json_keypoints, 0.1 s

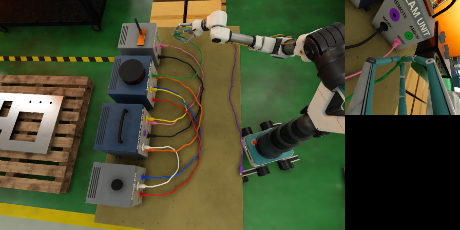R 440 -736 123, 67 -48 -57, -27 -87 41, 9, tips 0 -13 198, 7 4 197, -11 6 198. Base. Camera 580 96 1089, 2 -34 -94, -96 27 -12
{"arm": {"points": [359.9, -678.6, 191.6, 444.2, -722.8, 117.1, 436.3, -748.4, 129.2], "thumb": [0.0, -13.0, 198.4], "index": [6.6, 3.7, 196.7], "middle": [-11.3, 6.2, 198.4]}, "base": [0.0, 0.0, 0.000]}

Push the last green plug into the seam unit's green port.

{"arm": {"points": [384.9, -694.5, 197.0, 475.7, -725.3, 124.3, 473.8, -743.5, 132.4], "thumb": [-1.0, 0.0, 194.4], "index": [0.5, 0.7, 194.7], "middle": [3.7, -8.8, 190.4]}, "base": [0.2, -0.2, 0.000]}
